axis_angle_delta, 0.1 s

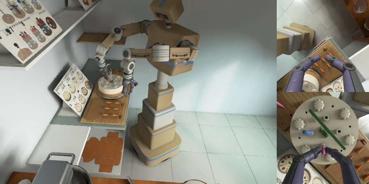R 457 -229 1011, -17 -4 -98, -24 97 0, 5, tips 0 -11 146, 0 11 147. L 435 184 1121, 0 0 -100, 94 35 0, 12, tips 0 15 146, 0 -14 147. Base. Camera 835 1043 1893, -38 -68 -62, -88 47 3

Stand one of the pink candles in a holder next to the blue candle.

right position: 0.0 0.0 0.0; gripper: 1.1; thumb: 0.0 -0.4 0.0; index: 0.0 0.4 0.0
left position: 0.0 0.0 0.0; rotation: 0.99 -0.15 0.02 0.1; gripper: 1.2; index: 0.0 0.0 0.0
base: 0.0 0.0 0.0
